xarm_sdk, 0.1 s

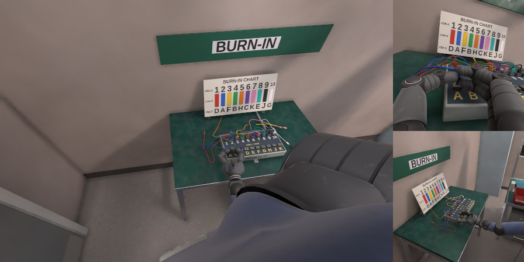R 482 -542 89, 82 -57 -9, -56 -82 11, 0, tips 0 -13 158, 15 6 158, -15 12 162. Base. Head -35 50. Camera 113 -48 952, 53 -37 -77, -57 -82 0
arm.set_servo_cartesian([481.9, -541.5, 88.5, 129.3, -81.8, 15.9])
arm.set_gripper_position(0)
arm.move_thumb(0.0, -12.5, 158.1)
arm.move_index(15.2, 5.6, 158.5)
arm.move_middle(-15.2, 12.5, 162.2)
base.move(0.0, 0.0, 0.0)
head.move(-34.9, 50.1)

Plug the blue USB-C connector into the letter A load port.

arm.set_servo_cartesian([482.6, -540.9, 86.5, 120.9, -81.3, 20.3])
arm.move_thumb(0.0, -7.7, 155.5)
arm.move_index(15.2, 4.6, 157.8)
arm.move_middle(-15.2, 4.6, 157.7)
base.move(-0.1, 0.0, 0.0)
head.move(-34.8, 50.0)
